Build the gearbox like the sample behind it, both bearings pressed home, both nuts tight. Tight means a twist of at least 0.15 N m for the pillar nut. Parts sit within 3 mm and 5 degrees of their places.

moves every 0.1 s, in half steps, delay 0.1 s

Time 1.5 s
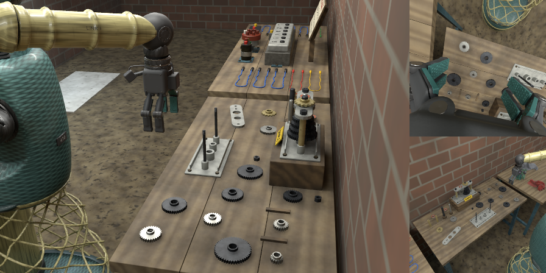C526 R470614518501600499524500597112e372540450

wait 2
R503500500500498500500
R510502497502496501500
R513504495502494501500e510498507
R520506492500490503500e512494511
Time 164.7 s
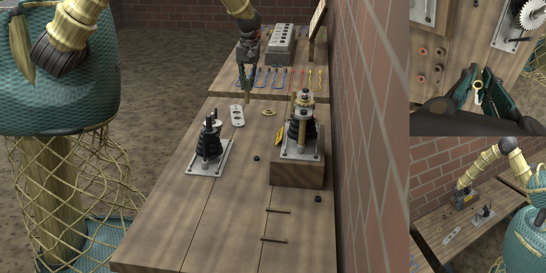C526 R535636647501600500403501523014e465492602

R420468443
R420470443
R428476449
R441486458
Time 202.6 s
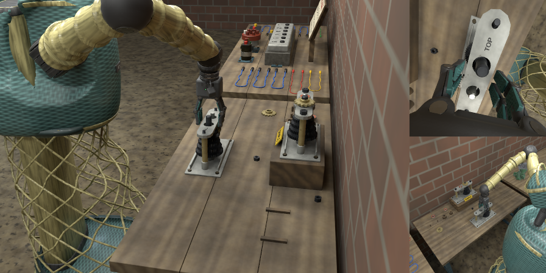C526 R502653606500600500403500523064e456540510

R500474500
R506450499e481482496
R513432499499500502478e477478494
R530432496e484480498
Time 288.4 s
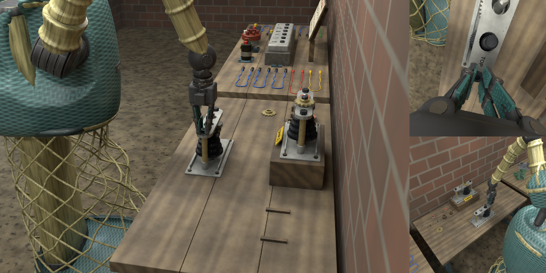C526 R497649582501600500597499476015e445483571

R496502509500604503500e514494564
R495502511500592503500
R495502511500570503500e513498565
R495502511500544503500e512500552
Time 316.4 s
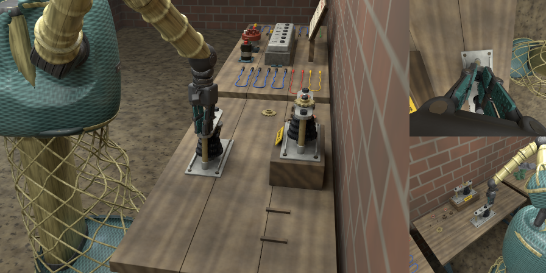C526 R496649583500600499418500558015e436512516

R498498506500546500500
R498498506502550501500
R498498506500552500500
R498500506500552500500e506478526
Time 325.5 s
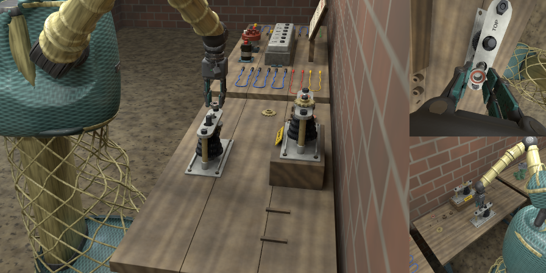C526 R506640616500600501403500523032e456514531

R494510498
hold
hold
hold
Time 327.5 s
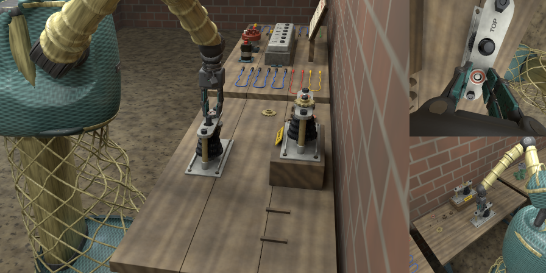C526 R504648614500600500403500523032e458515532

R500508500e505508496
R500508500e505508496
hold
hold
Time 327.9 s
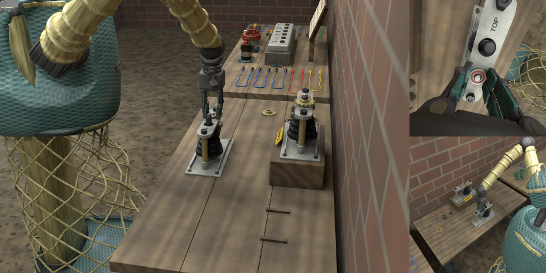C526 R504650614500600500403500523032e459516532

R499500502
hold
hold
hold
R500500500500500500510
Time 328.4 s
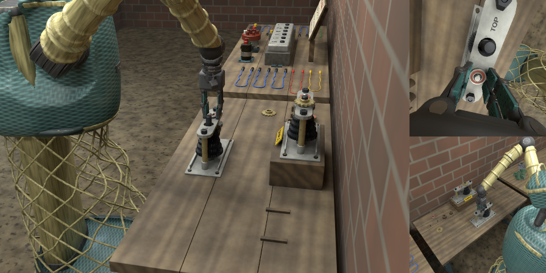C526 R504650614500600500403500523032e460516532

R500500500500500500509
hold
hold
R499494502
R500484503
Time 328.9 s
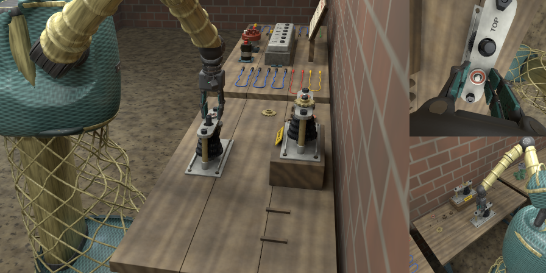C526 R504650614500600500403500523042e459517532

R500482503500500500481
R500490503
hold
hold
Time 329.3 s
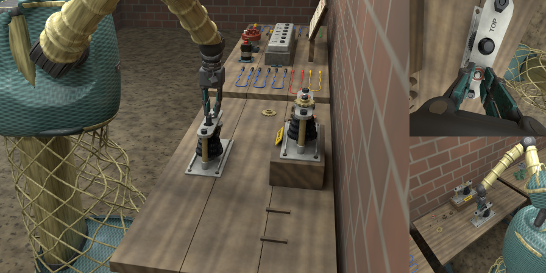C526 R504647615500600500403500523023e458515532

R500504500
R499512502
R499518502
R500518500
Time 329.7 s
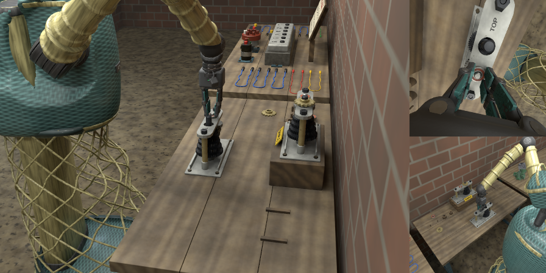C526 R504648615500600500403500523023e459516532

R500524500
R500528500e514516500
R500532500e517518500
R500536500e518518503
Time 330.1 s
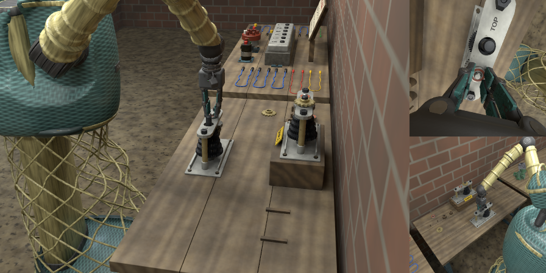C526 R504648615501600500403501523023e459516533

hold
hold
hold
R500524500
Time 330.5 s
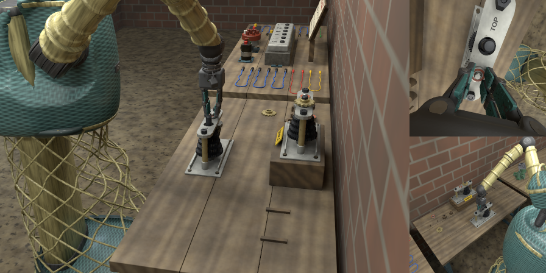C526 R504648615501600500403501523023e459516532

R500512500
R500504500
R500496500502500501519
hold
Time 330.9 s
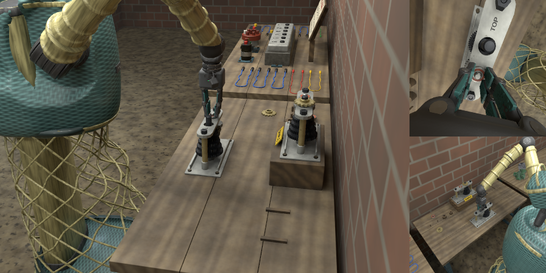C526 R504648615500600500403500523022e459516532

R500496500
hold
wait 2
R499502502
R499508502
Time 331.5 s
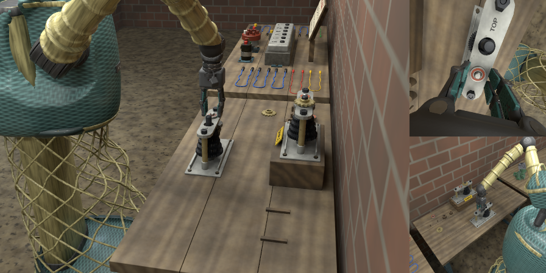C526 R504648615500600500403500523042e458516532

R500514500
R500510500
hold
hold
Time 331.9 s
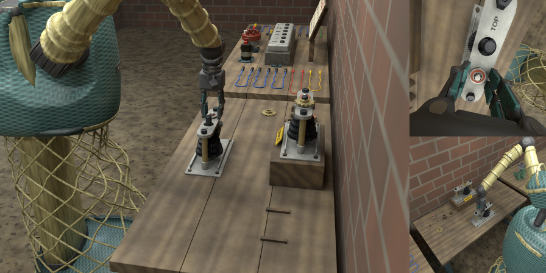C526 R504650615500600500403500523042e460516532

R499500502500500500490
hold
hold
hold
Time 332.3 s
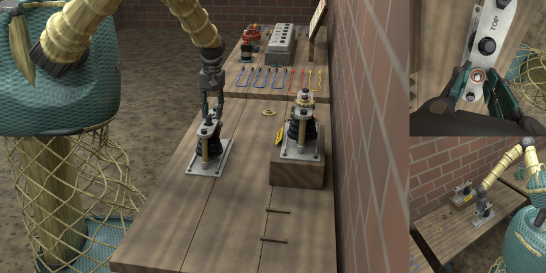C526 R504650615500600500403500523033e460516532

hold
R500498500
R500496500
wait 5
R500500500
hold
hold
hold
R499500502500500500513
hold
hold
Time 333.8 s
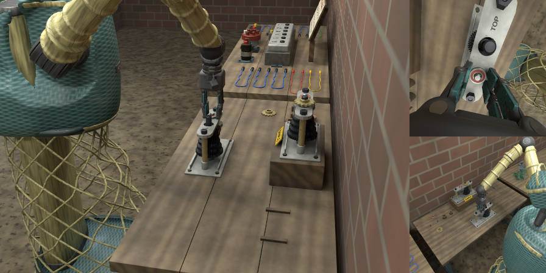C526 R504650615500600501403499523033e459516532

hold
hold
R500500500
R500494500
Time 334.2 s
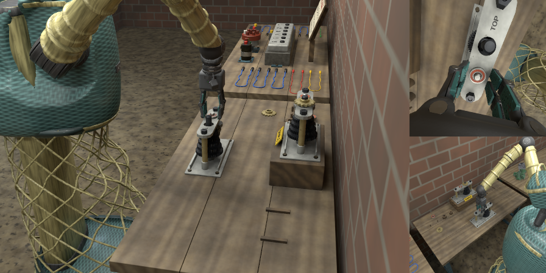C526 R504650615500600501403499523046e460516532

R500482500
R504470505
R516458512498500499500
R534460521498500499515e504492512
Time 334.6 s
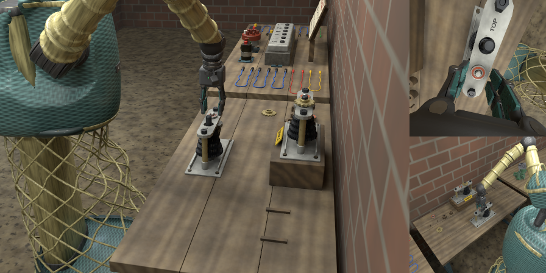C526 R504645615500600501403500523046e458515532

R555482537
R572508546
R583522552
R586526556e568534556
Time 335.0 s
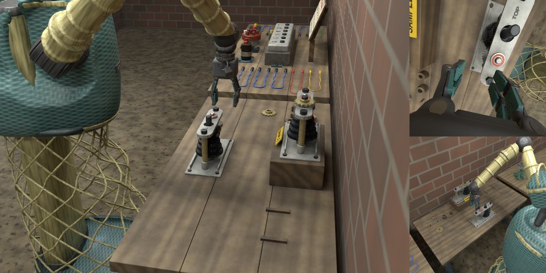C526 R515642622500600500403500523061e464515539

R586526556e567540555
R587526554e562540558
R587528554
R586528556
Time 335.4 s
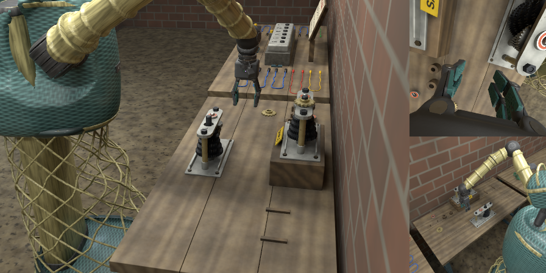C526 R535647634499600500403500523061e478523552

R587528554501500498500
R587528554e552552559
R587528554e549556559
R588528555e547556562
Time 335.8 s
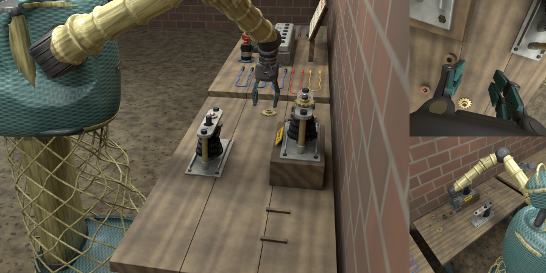C526 R556654648499600500403499523061e490533566

R588528555e544558566
R587528554e541560571
R585528553e537564573
R587528554e534568576
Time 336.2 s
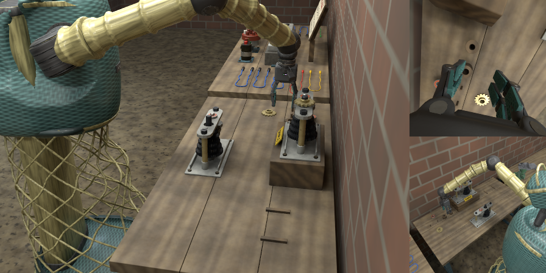C526 R573659658499600500403499523061e500546580

R587530554e532574579
R585534553
R583540552
R579544548
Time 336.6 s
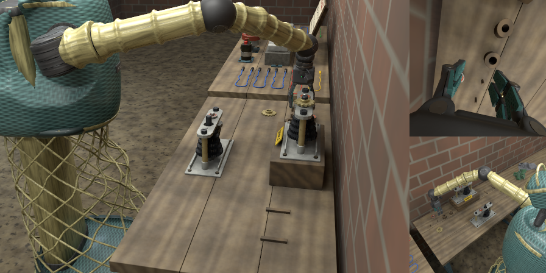C526 R592666670499600500403499522061e507563598

R565550539
R549548527500502497500
R527538514
R511524505500500497500
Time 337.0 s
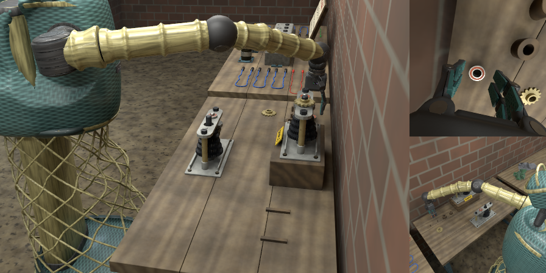C526 R607675679499600500403499523061e510583617

R503510500
hold
R500500500
hold
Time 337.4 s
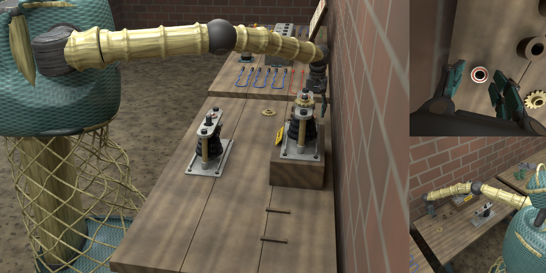C526 R608679680500600500403500523061e510586620

R499500502
R496500502
R494504505
R495512504
R495518504
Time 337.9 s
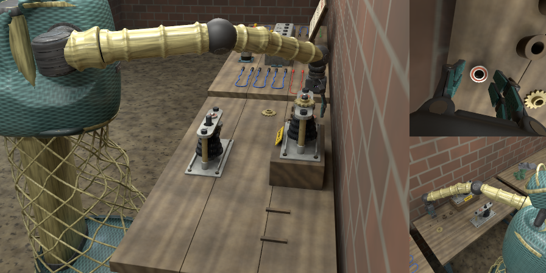C526 R607679681500600500403500523061e510586619

R499514502
R500508500
hold
hold
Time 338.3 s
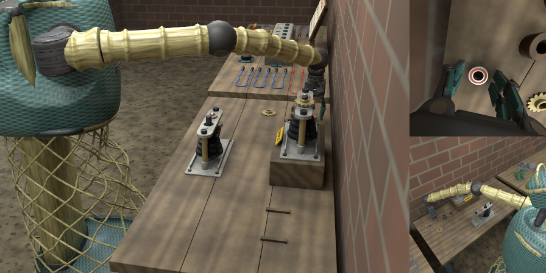C526 R607682681500600500403500523061e510588620

R500500500500500500463
hold
hold
hold
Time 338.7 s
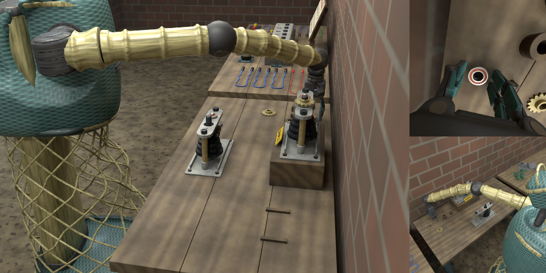C526 R607682681500600500403500523055e510588620

hold
hold
R500494500
R498482499
R489468492e502470472
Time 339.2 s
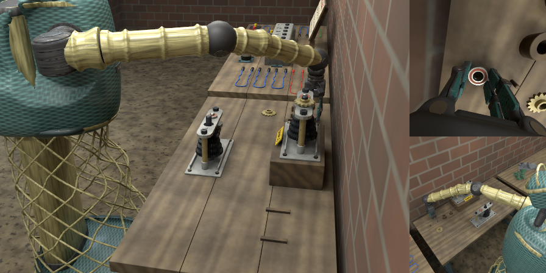C526 R607682681500600500403500523039e510588620

R466456476
R444452458
R429450445
R420454441e483408400
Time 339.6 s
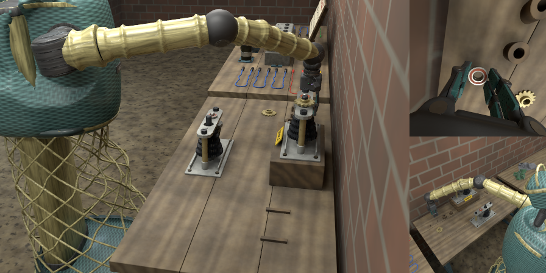C526 R602675677501600500403501523039e509574608

R416456438e478416403
R416460438e471420413
R415460437e466426417
R416460435e462430419
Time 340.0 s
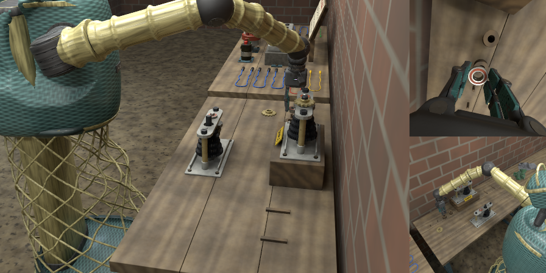C526 R582665662501600500403501523039e504554587

R416460435e458434421
R416460435e454438423
R416462435e452442426
R416462435e448444429
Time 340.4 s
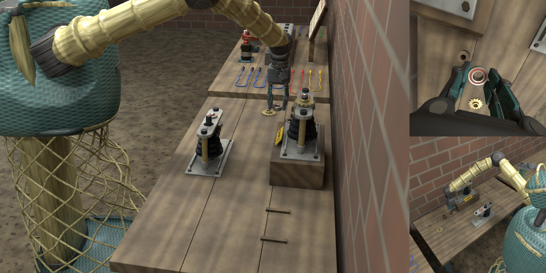C526 R566658650501600501403501523039e495539569

R416462435499498502500e443448428
R417460437e440452428
R416460435e436456430
R416462435e434460431
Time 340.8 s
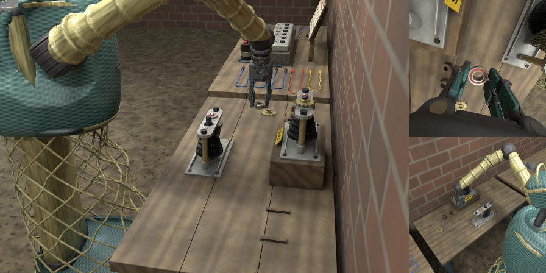C526 R545648634501600500403501522039e482527553

R416462435e429464430
R417462437e426468431
R416464435e422472430
R416466435e418478429
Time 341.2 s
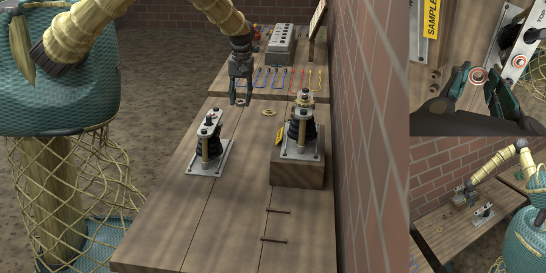C526 R526640620501600501403501523039e466518538

R414470434e415484430
R419480438e420492433
R429496445e433500443
R447512457e456506459
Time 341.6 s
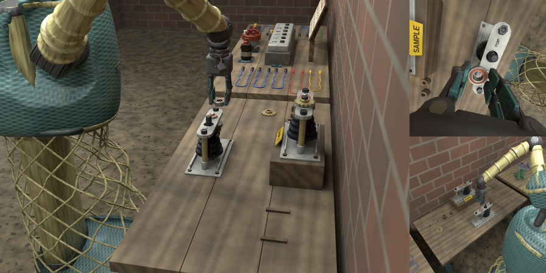C526 R510634608501600501403500523039e447514522

R472522478e484508481
R490524493e505508496
Re506504502
hold
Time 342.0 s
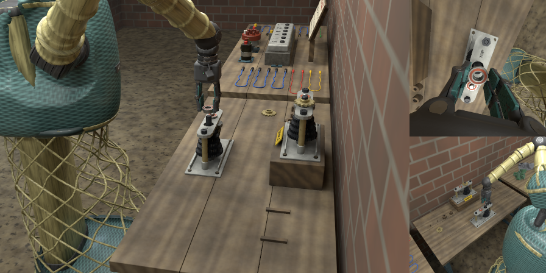C526 R500638600500600500403500523039e442516517

hold
R500500500
hold
hold
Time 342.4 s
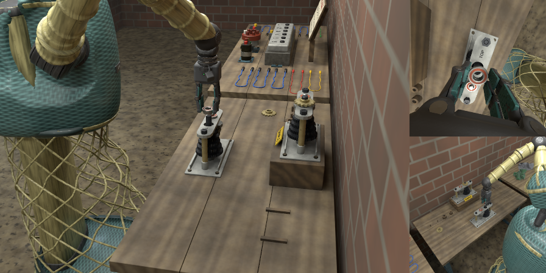C526 R500638600500600500403500523039e442516517

hold
R500500500
hold
hold
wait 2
